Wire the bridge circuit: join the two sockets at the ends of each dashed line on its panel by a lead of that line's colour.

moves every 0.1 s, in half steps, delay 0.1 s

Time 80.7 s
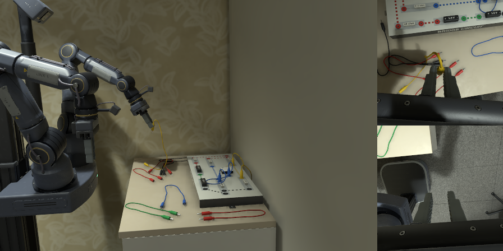C512 R425577517500600500509500400025e351498535 L457582664550586492485500401011e362496690

L497480514498508487500
L497482509498508489500
L497484507498506489500
L497484507498506489500
L496486505499506491500
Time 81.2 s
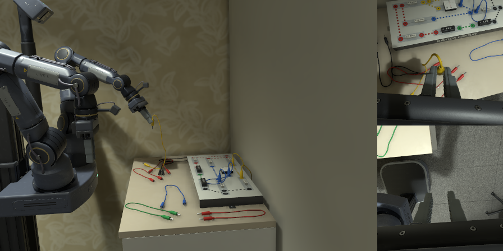C512 R425577517500600500509500400025e351498535 L457578667559580487478500402011e354500697

L498488504497506492500
L498492501
hold
hold
hold
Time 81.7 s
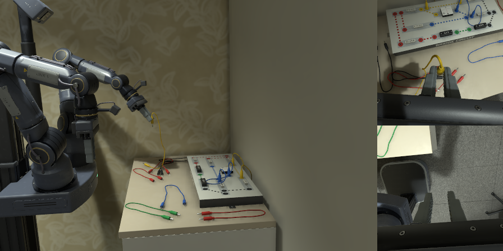C512 R425577517500600500509500400025e351498535 L456576668561577484475500403011e350502700

hold
hold
L499498498
L501498497
hold
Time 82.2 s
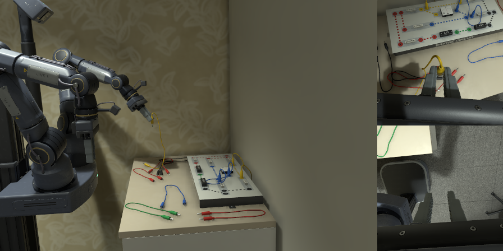C512 R425577517500600500509500400025e351498535 L456575668561577484475500403011e351502700

hold
hold
hold
hold
hold
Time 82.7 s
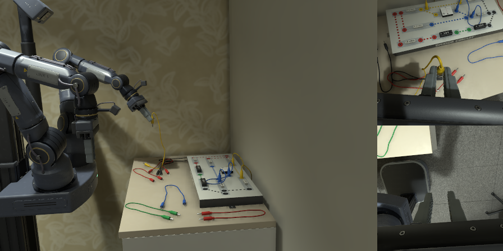C512 R425577517500600500509500400025e351498535 L456575668561577484475500403011e351502699

L499474503500502500500
L500446507500504500500
L502420513500506500500
L505410518499506498500e485520527
L504420517499506498500e493516522
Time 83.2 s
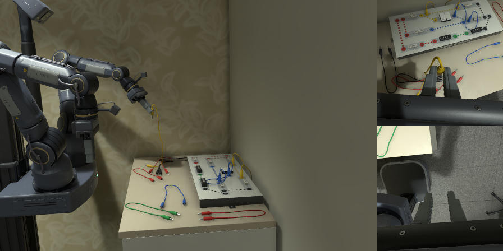C512 R425577517500600500509500400025e351498535 L457563670561577482472500404011e348504702

L503440515500504500500e498508511
L505448514500504500500e502504506
L505450511
L502458506500504500500
L502464506
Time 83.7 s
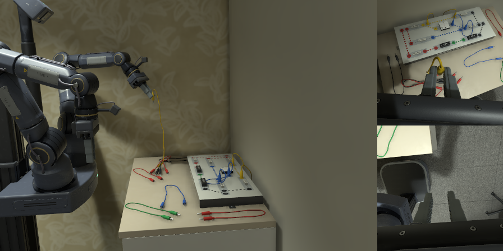C512 R425577517500600500509500400025e351498535 L458548673560577479468500405011e347507706

L502468506
L502466506502502499500
L499468503
L498476501500502500500
L498484501
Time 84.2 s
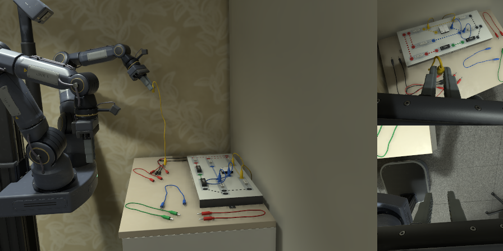C512 R425577517500600500509500400025e351498535 L459539675560577479466500406011e348506705

hold
hold
hold
hold
hold
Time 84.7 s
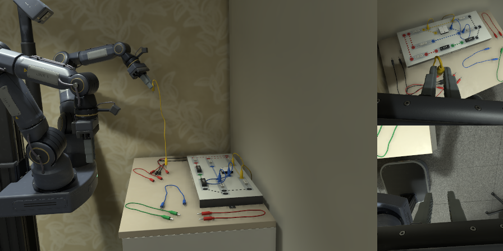C512 R425577517500600500509500400025e351498535 L459538675560577478466500406011e348506705

hold
hold
hold
hold
hold
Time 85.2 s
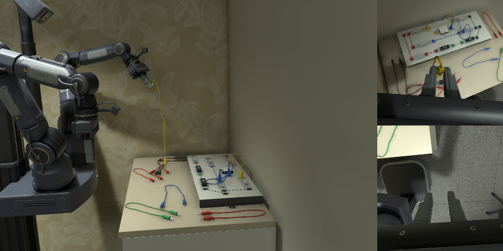C512 R425577517500600500509500400025e351498535 L459538675560577478466500406011e348506705

hold
hold
hold
hold
hold
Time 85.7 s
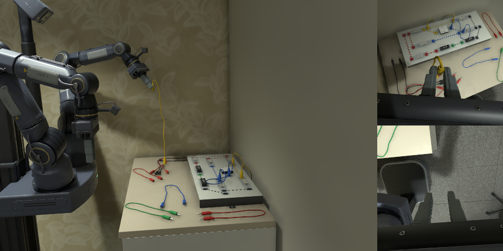C512 R425577517500600500509500400025e351498535 L459538675560577478466500406011e348506705

hold
hold
hold
hold
hold
